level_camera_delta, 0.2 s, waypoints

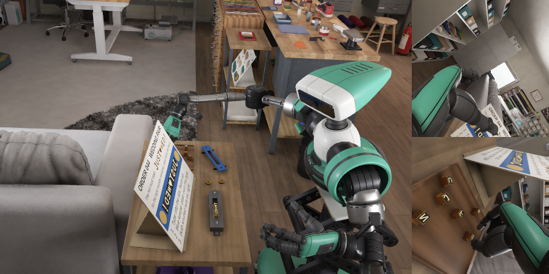R -129 976 1429, -50 87 -3, 9 1 -100, 10, tips 15 29 125, 15 65 126, 6 44 74, -10 40 66, -21 39 59. L 220 652 676, -71 -11 69, 70 -1 71, 96, tips 15 12 123, 21 -106 124, 4 -106 125, -13 -107 122, -28 -104 102. Base. Camera 1029, 3 54 84, 100 -6 0

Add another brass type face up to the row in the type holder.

R497501500500499500499t500500500i500500500m500500500r500499499l500500500 B500500500
